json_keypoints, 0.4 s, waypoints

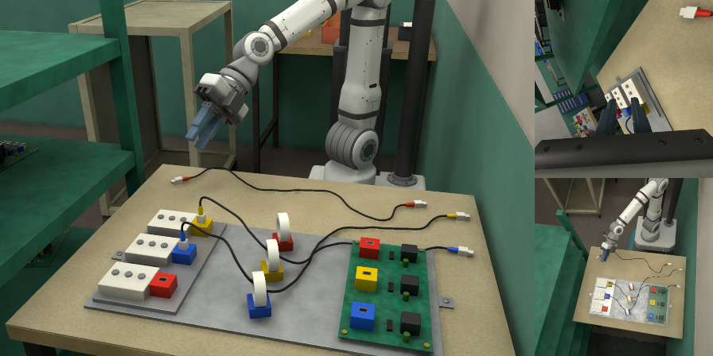R 480 -275 141, 71 -33 -62, -50 38 -78, 20. Base. Camera 1337 72 519, -87 -21 -45, -23 97 0
{"arm": {"points": [394.5, -235.1, 215.8, 489.7, -282.9, 156.9, 469.6, -267.8, 125.8]}, "base": [0.0, 0.0, 0.000]}

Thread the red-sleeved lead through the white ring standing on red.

{"arm": {"points": [349.0, -241.5, 210.4, 437.1, -292.2, 143.4, 407.6, -292.1, 116.5]}, "base": [-0.1, 0.0, 0.000]}
